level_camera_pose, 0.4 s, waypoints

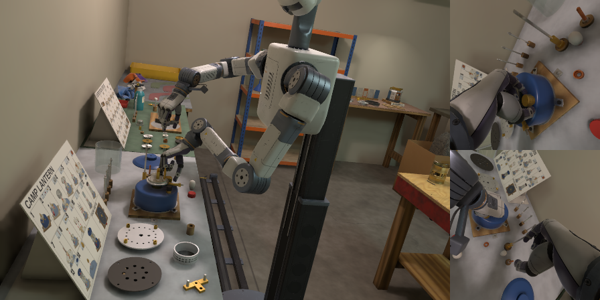R -157 475 1536, 0 100 0, -60 0 -80, 27, tips 15 18 124, 15 77 126, 6 44 74, -10 40 66, -22 39 60. L -121 620 1363, 2 93 -36, 100 -1 2, 17, tips 16 -24 124, 15 -70 126, 6 -43 71, -10 -40 64, -21 -39 58. Base. Camera 1538, 5 33 94, 99 -15 0
R461619634500600500440500420027t500500500i500500500m500500500r500500500l500500500 L470655591502593464600499502017t500500500i500500500m500500500r500500500l500500500 B500500500

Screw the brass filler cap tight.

R461619634500600500440500420028i500500499m500500499 L470655591502593464600499502010t499495500i500506500m500499503r500500501l500500502
